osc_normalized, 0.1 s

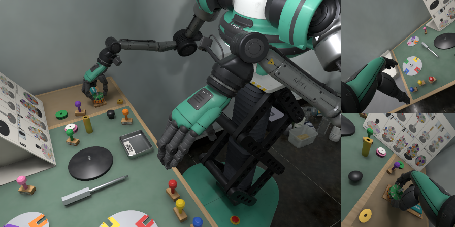R 510 -360 46, 1 0 -100, 100 0 1, 40, tips 15 17 125, 24 73 125, 6 73 126, -10 40 66, -21 39 60. L 448 288 268, 0 0 -100, -100 0 0, 96, tips 15 12 123, 21 -106 124, 4 -106 125, -12 -107 122, -28 -104 102. Base. Camera 648 613 640, -35 -71 -60, -89 46 -2

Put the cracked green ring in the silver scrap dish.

[0.000, 0.000, 0.000, 0.000, 0.000, 0.000, 0.49, 0.000, 0.030, -0.006, -0.001, -0.012, -0.006, 0.000, -0.007, -0.006, 0.000, 0.000, -0.013, -0.001, 0.001, -0.017, 0.000, 0.000, 0.000, 0.000, 0.000, 0.000, -1.00, 0.000, 0.000, 0.000, 0.000, 0.000, 0.000, 0.000, 0.000, 0.000, 0.000, 0.000, 0.000, 0.000, 0.000, 0.000, 0.000, 0.000, 0.000]
